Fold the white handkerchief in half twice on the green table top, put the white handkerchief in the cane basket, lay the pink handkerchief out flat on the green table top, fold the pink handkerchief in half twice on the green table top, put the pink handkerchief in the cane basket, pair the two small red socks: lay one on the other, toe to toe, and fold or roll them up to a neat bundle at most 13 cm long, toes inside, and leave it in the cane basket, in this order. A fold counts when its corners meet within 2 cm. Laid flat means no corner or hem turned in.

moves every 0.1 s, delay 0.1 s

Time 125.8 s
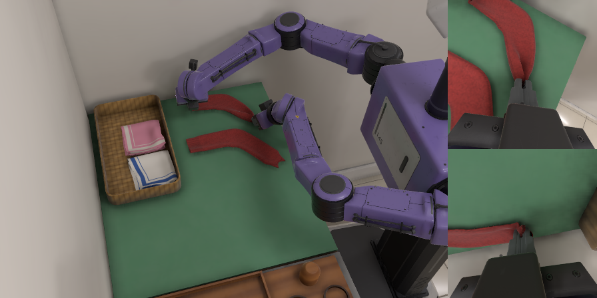C551 R478798538491586551402500483003e554735552 L530798519463578551581501558005e566741410

Re496477497
Re495469494 Le500499500
Re494468492
Re494465489
Re494466487
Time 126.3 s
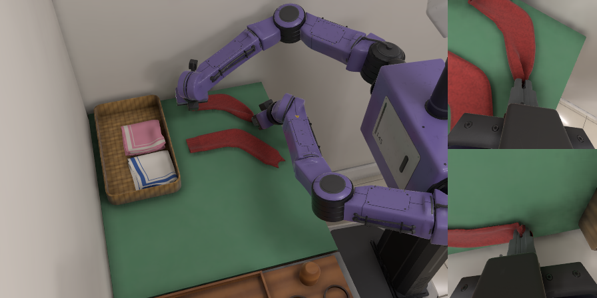C551 R478798538491585551402500482003e552727551 L530798519463578551581501558005e566741410

R501503501e494466484
Re494466481
Re494466477
Re494466473
Re494468470
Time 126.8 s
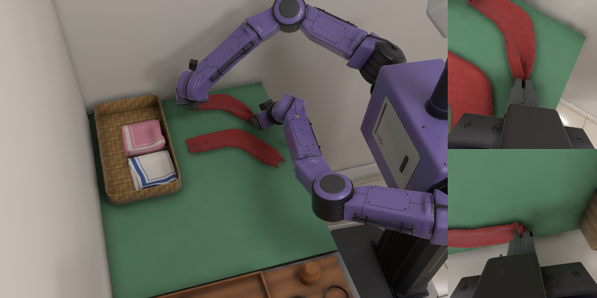C551 R478798538490585551402499482003e550714544 L531798519463578551581501558005e566741410

Re494470466
Re494473463
Re495476460
Re496480460
R500503501
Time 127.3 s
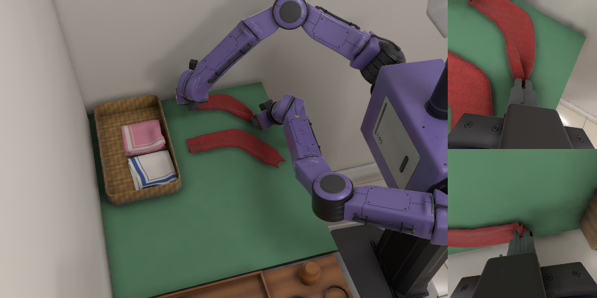C551 R478798538490586551402500482003e548702531 L530798519463578551581501558005e566741410

hold
hold
hold
hold
R500490500 L500489499
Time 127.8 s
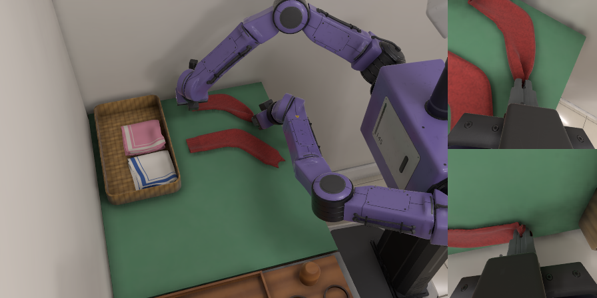C551 R478798538491586551402500482003e547699524 L530798519463578551581501558005e566741410

R501477498 L501476498e497490494
R502460490 L503461491e494484485
R504450480499500499500 L507452483500500499500
R508451469496500497500 L512452475499499499500
R511460461492499493500 L518460468497498497500
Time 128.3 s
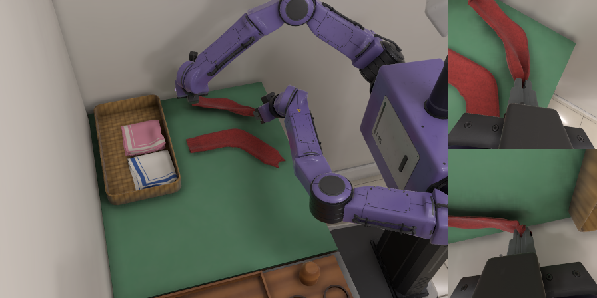C551 R478786535491586550402500482003e550693524 L532786516463578551581500558005e564737406

R516478454485498488500e508489499 L525478464494497495500e494478473
R520493450480498484500e501502507 L530494461492496494500e496483475
R520506449478498483500e499507507 L530507461491495493500e497489477
R517514451480498485500e491517506 L525514461492495494500e498493478
R509521457485498489500e487520498 L516522464494496495500e499500478
